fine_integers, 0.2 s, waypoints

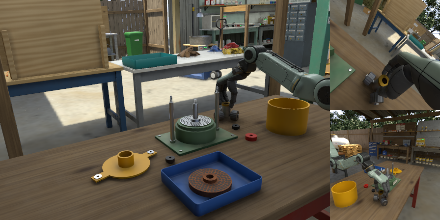R 753 -238 82, 3 -1 -100, 96 -29 4, 39, tips 19 24 149, 27 82 150, 5 82 150, -16 81 145. Camera 217 865 459, 60 -74 -32, -79 -62 -4
75267,-23823,8206,24991,18532,322,3907,1916,2392,14884,2689,8212,15033,510,8207,14976,-1571,8103,14523

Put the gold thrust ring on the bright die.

75259,-23814,8269,25013,18623,358,2404,1973,2996,14783,2695,7982,14931,510,8302,14978,-1572,7808,14523
